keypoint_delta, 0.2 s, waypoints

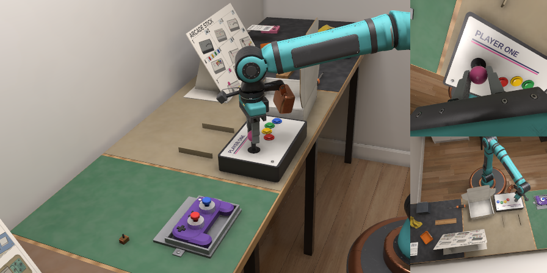R 83 724 1255, 0 100 0, -22 0 98, 33. Base. Camera 1680, -4 49 87, 100 8 0

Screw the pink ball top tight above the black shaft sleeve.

R500499499502501491497501510 B500500500
